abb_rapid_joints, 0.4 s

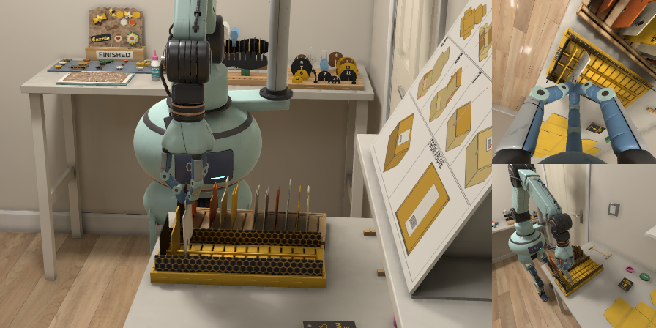R joints 8 36 83 0 53 -85, 556 -81 145, 0 -2 -100, 21 98 -2, 0, tips 0 -9 146, 5 4 145, -5 4 146. Torso joints 281. Base. Camera 1928 -191 689, -93 15 -33, 15 99 1
MoveAbsJ [7.6,36.0,83.4,-0.3,52.7,-85.4], vmax, fine, tool0;
g_MoveTo 0.0;
Set_thumb [0.0,-8.7,146.5];
Set_index [5.1,4.0,145.1];
Set_middle [-5.3,3.7,145.5];
Set_torso [281.2];
Set_base [0.0,0.0,0.0];

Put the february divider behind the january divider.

MoveAbsJ [6.9,38.3,84.7,-2.4,49.0,-83.6], vmax, fine, tool0;
g_MoveTo 8.1;
Set_thumb [0.0,7.7,137.2];
Set_index [-12.7,-7.3,132.0];
Set_middle [12.2,-7.1,132.0];
